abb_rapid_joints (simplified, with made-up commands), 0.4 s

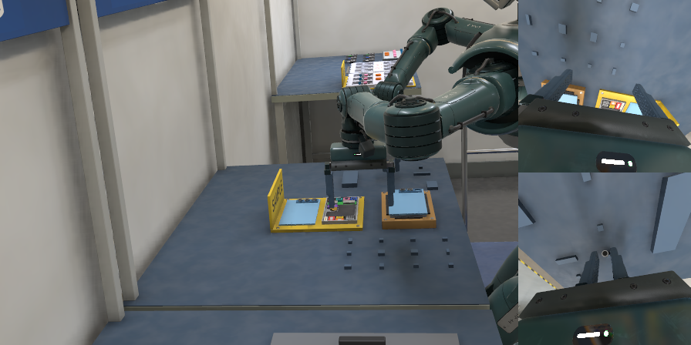R joints 103 31 -122 116 85 -73 -27, 393 -154 31, 6 -18 -98, 94 34 0, 22. L joints 83 82 -86 137 -92 89 -15, 299 299 97, 0 0 -100, 94 35 0, 110. Torso joints 343. Base. Camera -234 1605 592, 49 -83 -29, -87 -48 -9
T_ROB_R: MoveAbsJ [103.4,31.5,-121.9,115.6,84.6,-72.6,-27.1], v10, fine, tool0;
T_ROB_R: g_MoveTo 22.0;
T_ROB_L: MoveAbsJ [82.9,82.5,-85.8,137.3,-92.5,88.6,-14.9], v10, fine, tool0;
T_ROB_L: g_MoveTo 109.5;
Set_torso [343.4];
Set_base [0.0,0.0,0.0];

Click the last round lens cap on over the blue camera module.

T_ROB_R: MoveAbsJ [101.7,32.0,-122.6,115.3,82.6,-70.9,-27.8], v40, fine, tool0;
Set_base [0.0,-0.1,0.0];
